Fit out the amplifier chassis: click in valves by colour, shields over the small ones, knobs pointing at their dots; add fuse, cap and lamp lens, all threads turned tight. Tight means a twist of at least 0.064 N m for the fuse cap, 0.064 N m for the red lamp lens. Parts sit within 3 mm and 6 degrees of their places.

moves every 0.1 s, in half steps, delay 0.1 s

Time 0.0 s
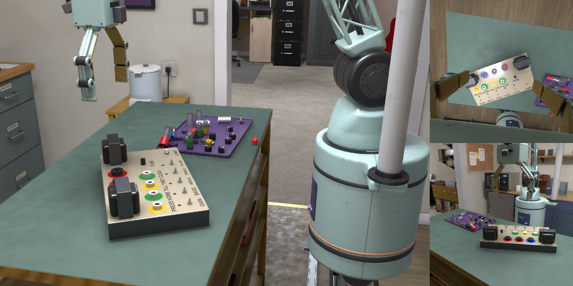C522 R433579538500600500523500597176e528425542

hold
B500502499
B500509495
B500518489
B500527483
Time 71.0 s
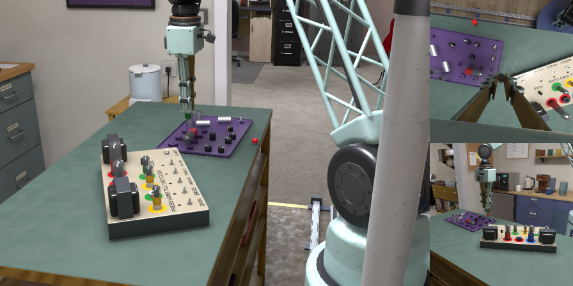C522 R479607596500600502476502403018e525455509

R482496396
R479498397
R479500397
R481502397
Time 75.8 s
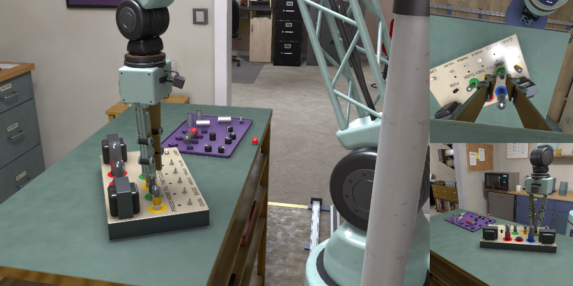C522 R462615510500600500476500403029e520438465

R510482599512470486500
R513490607515468484500
R514496609518468483500
R514498609518468482500
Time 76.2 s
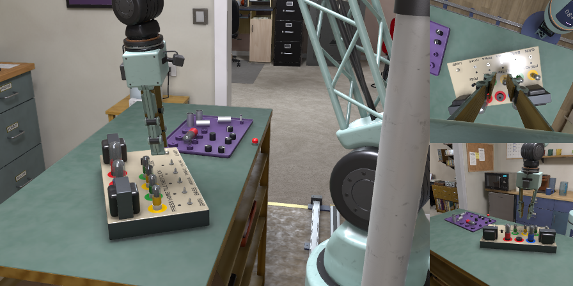C522 R465609529509599508497508400039e519439469

R515498607518468482500
R511500610519468484500
R514502609519468484500
R514504609519466484500
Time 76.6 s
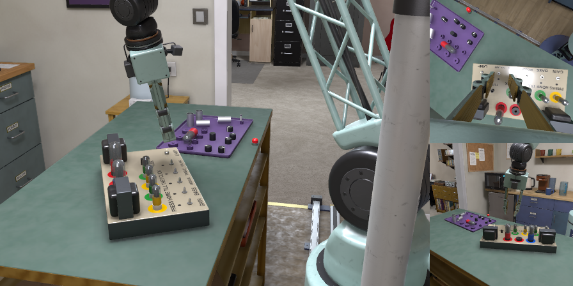C522 R468608552517596520522517404045e515444478

R512506609519466484500
R513506607519468484500
R514506609521468485500
R514508609521466485500
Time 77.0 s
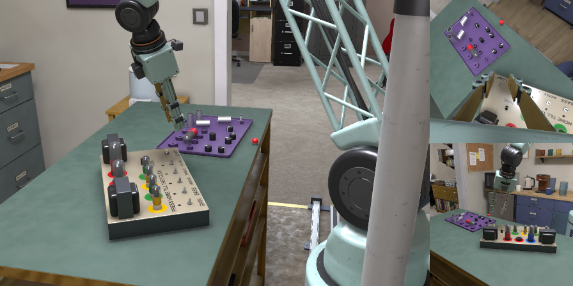C522 R472609576521592534547522414045e512448487

R512510609519466484500
R510514608519466484500
R511518606519466484500
R514520605519466486500
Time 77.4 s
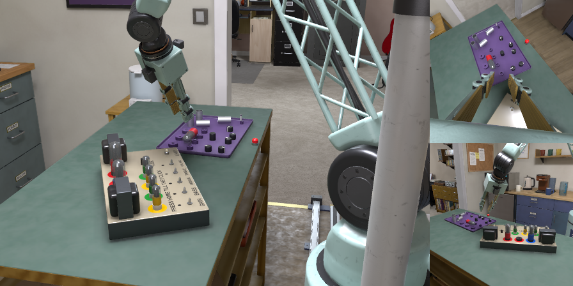C522 R475611600521585549569523431045e510454496

R513526602519468486500
R511534595519468486500
R508544577518472488500
R505550558515474491500
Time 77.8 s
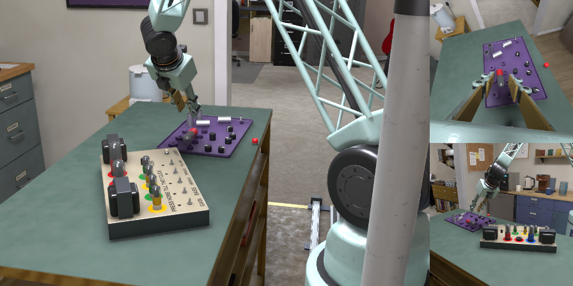C522 R478617622517577562585520452045e509461509

R501552535512478492500
R500550515511482494500
R498540504
R500528500503496499500
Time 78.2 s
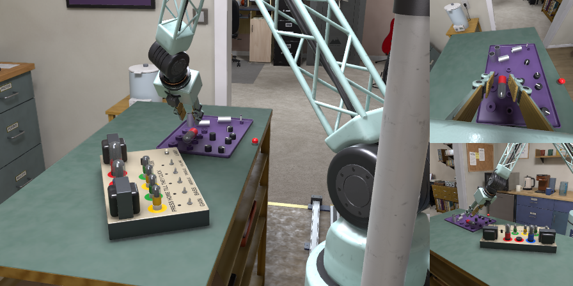C522 R479627631511571570593517467045e506469518

R498514499
hold
hold
hold
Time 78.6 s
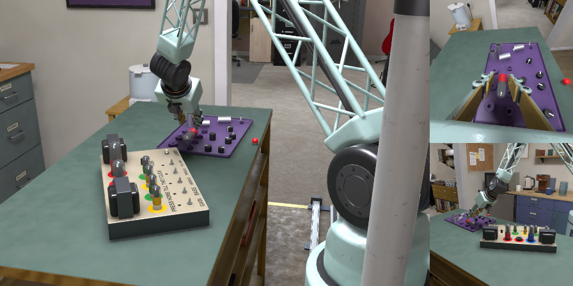C522 R479631631510570571594517469045e505471520

R500502500
hold
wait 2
R500510500
R502522501
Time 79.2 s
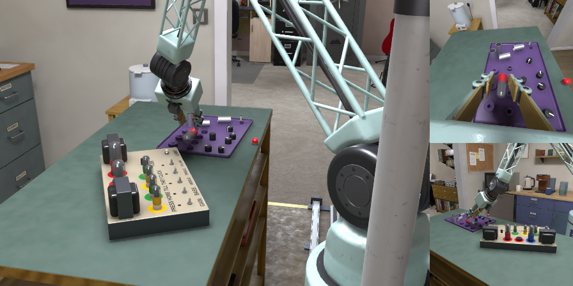C522 R479631631510570571594517469045e505472520

R502534501
R501536498
R498526499
R500516500
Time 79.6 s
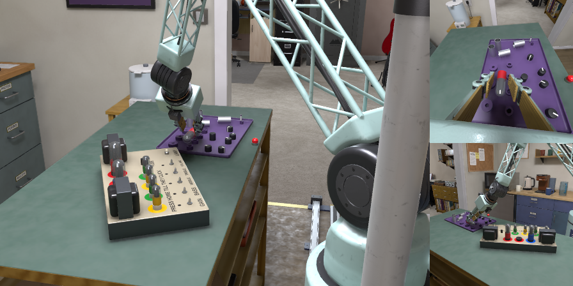C522 R479637631510570571594517469045e503475523

hold
hold
hold
R500500500500500500460
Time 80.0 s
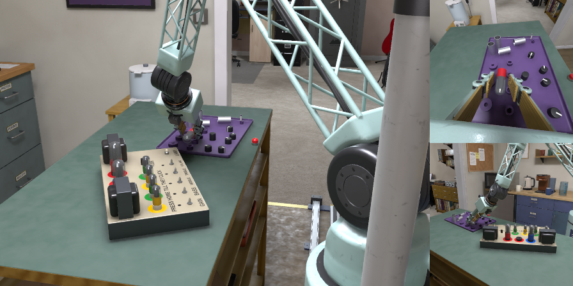C522 R479640631510570571594517469045e502477524

R500500500500500500460
R500500500500500500460
hold
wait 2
R500500500500500500463
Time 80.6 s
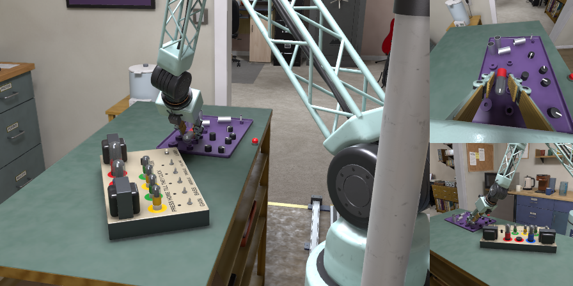C522 R479640631510570571594517469037e502477524

hold
hold
hold
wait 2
R500484500
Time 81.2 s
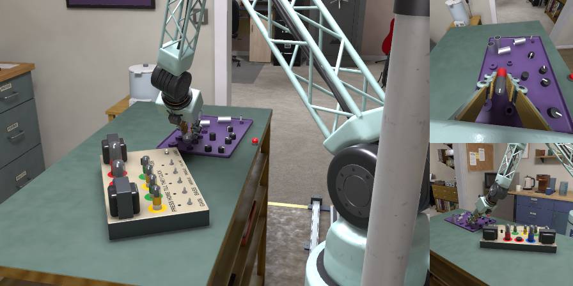C522 R479640631510570571594517469029e502477524

R500468500
R501450498496502505500
R500442500491504507500
R501436498487506510500
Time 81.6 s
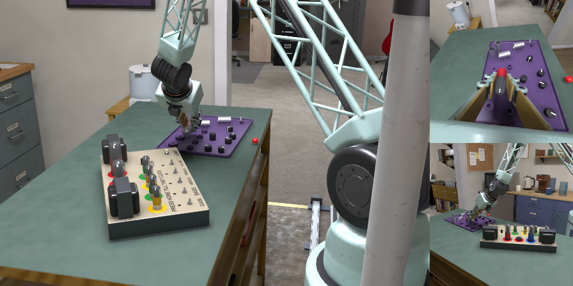C522 R479632631510571570593519468029e505473521

R499440497485508511500
R498446495487506512500
R497452492487506512500
R497454490489506511500
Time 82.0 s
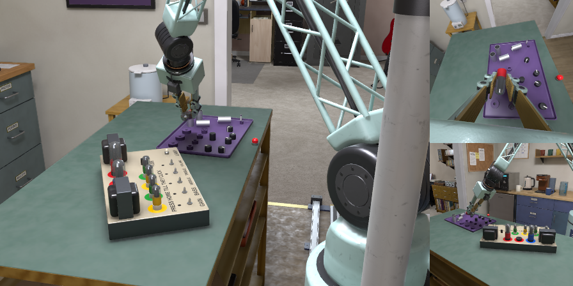C522 R479619630507578562589523461029e513463514

R496458488487506510500
R493458484487506510500
R493458480487506510500
R491458475489506511500
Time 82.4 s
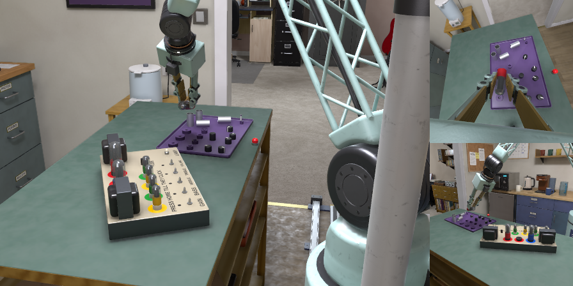C522 R478609626503584554585526455029e519457509

R488458465487506512500
R486462455484508513500
R482462443481508516500
R477464430478510517500
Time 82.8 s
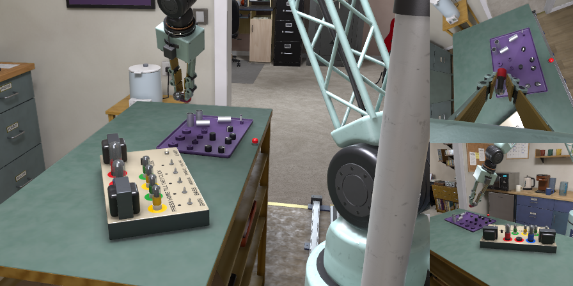C522 R475600618498589546580529448029e523451502

R473466418475512520500
R468472407472512521500
R468478398469512522500
R466484393469512524500
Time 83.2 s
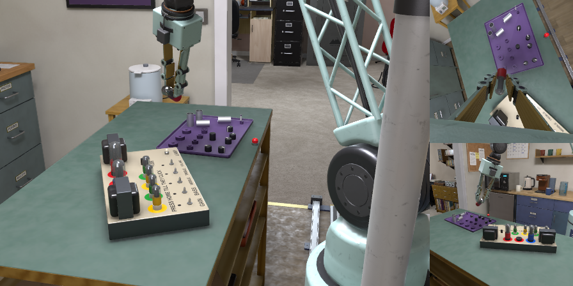C522 R468593600488594532570531436029e528445492

R466490393468512526500
R467496394468512526500
R467500394468512526500
R468504392466512525500
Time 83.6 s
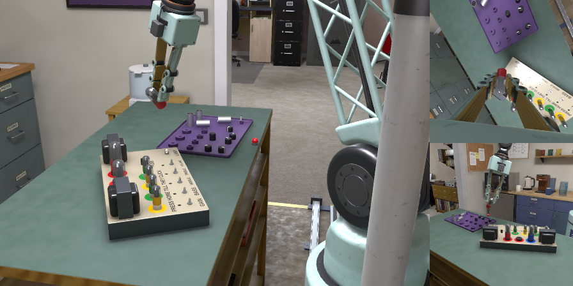C522 R460591577473595516557529423029e533440484

R466508393466514525500
R466514393469512524500
R467520394469512524500
R470528399469512524500
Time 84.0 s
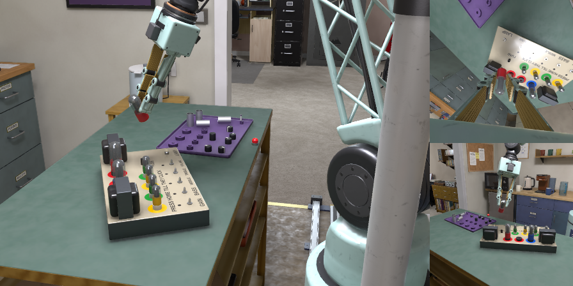C522 R453592557459591502546522414029e536438479

R472536404469512524500
R474548414471510523500
R478558426474510522500
R485568446475510520500
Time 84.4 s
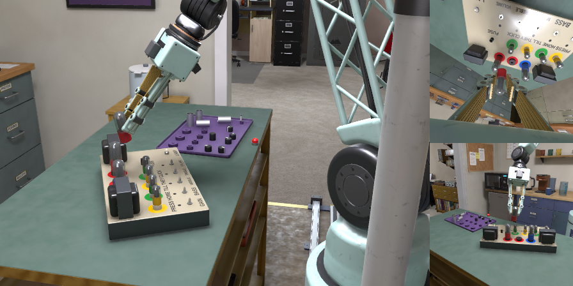C522 R445601535442581490532511406029e534439481

R493572465475508518500
R498566484482506512500
R501554492489502506500
R502538494495500502500
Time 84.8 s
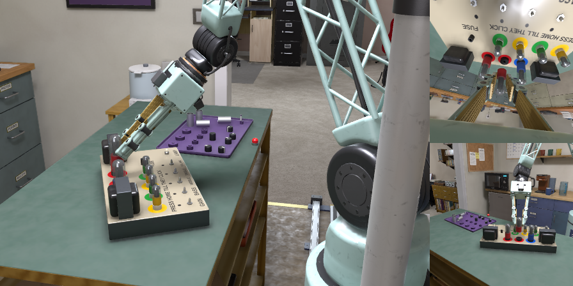C522 R443615529432571483526501403029e528447497

R502526496
R502514496
hold
hold
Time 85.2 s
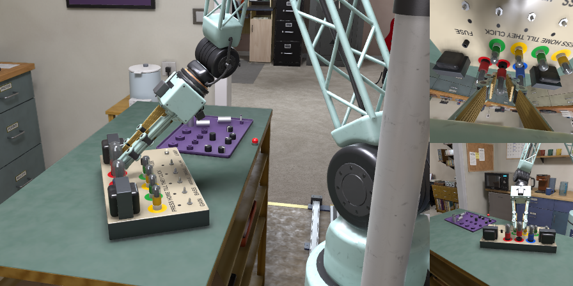C522 R443619528431570482526500403029e525452503

hold
hold
R500506500
R500510500
R500512500
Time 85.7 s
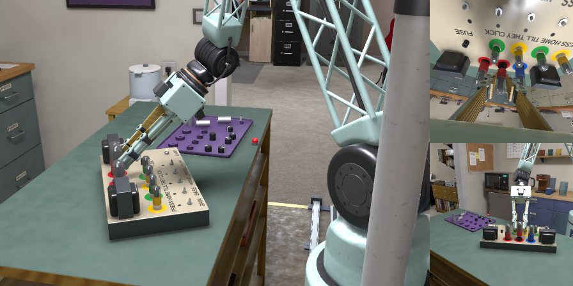C522 R444620528432571482526500403029e525452503

R500510500
R500510500
R500512500
R502514501
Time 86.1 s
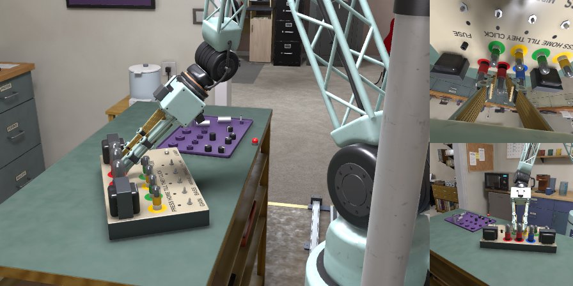C522 R443622528431570482526500403029e524453505

R500516500
R500518500
R500520500
hold
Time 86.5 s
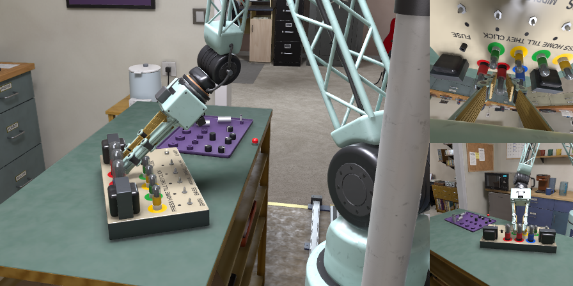C522 R444623528430569481526500403029e523455507

R500514500
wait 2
R500508500
R500502500502500496510
R500500500
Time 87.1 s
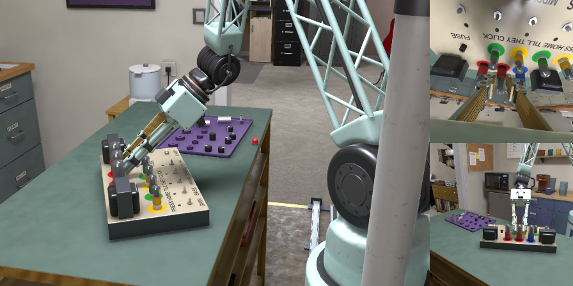C522 R444624528431569481526500403029e523455507

hold
hold
hold
hold
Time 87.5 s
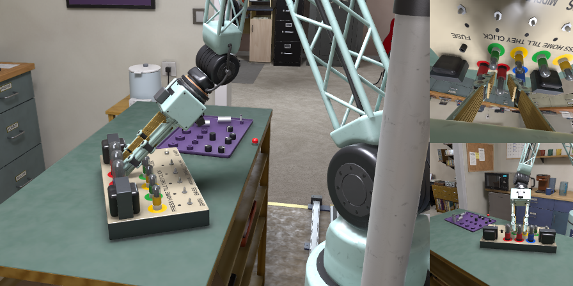C522 R444624528431570481526500403039e523454507

R500486500
R500468500
R501448498
R500438504501500498500
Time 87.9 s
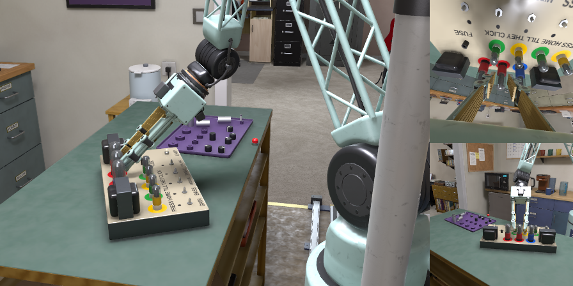C522 R444619528431570482526500403039e525452504

R505430524500500496500
R511432548501500492500
R519454575502498490500
R524478594503498488500
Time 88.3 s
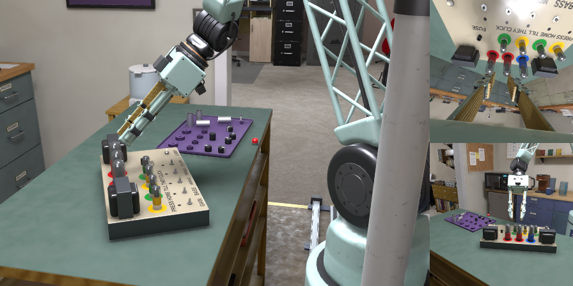C522 R446604535435574482526500403039e532444493

R527492608505500487500
R526496606505500487500
R526498606505500487500
R526502606506500485500
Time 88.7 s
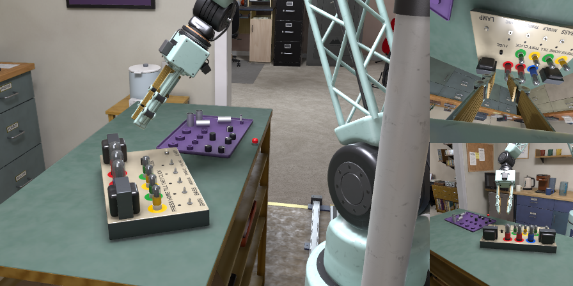C522 R451602555442579483527499404039e534446498

R527502604506502485500
R526502606508502486500
R528504606508502486500
R528504606508500486500
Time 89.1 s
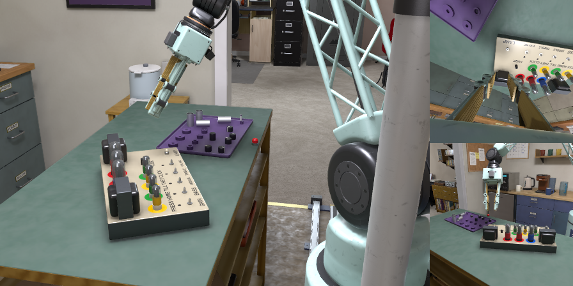C522 R458601581452586485528499404039e534452508

R526508606508500486500
R526508606508502486500
R526508606508502486500
R528510606508500486500
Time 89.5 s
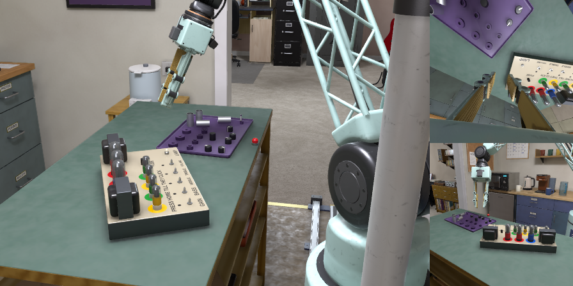C522 R465602604462592488528499404039e533460520

R526512606508500486500
R526512606508500486500
R526514606508500486500
R526516606508502486500
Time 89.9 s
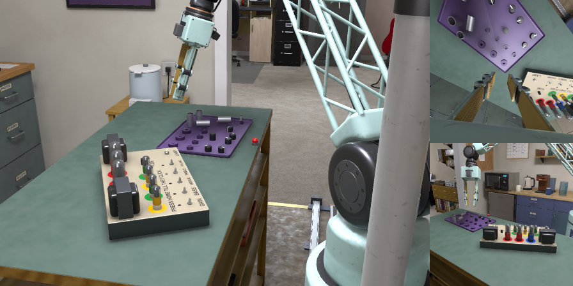C522 R471603627472595490529499404039e531471532

R527518604508502486500
R527520604508500486500
R527526604508500486500
R525530603508500486500
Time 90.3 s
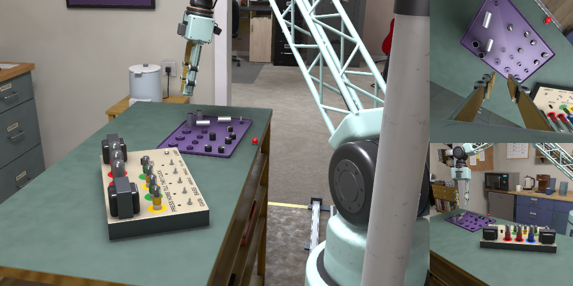C522 R477606649482598493528498404039e529486546

R525534603508500486500
R525544599508498486500
R523560587508498486500
R516572571510500487500
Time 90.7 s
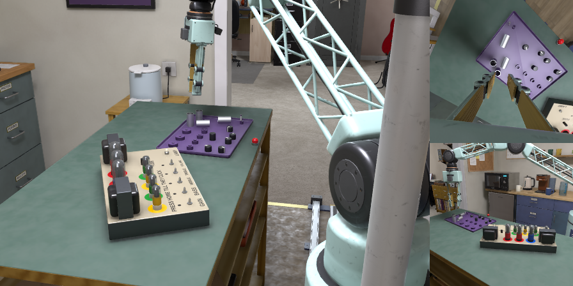C522 R483613671493600496529498404039e526509561

R510572545508500490500
R505560519506500491500
R502544505
R497530501
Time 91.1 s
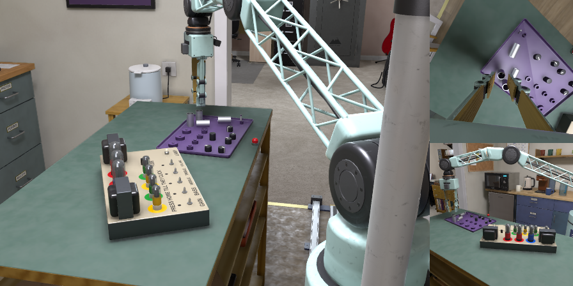C522 R486626679500600498529498404039e523526569

R501514498
R498506499
hold
hold
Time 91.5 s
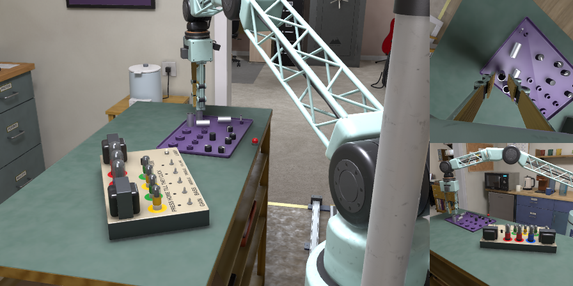C522 R485629679500600499529499404039e522526569

hold
hold
R500510500
R501522498
R501534498
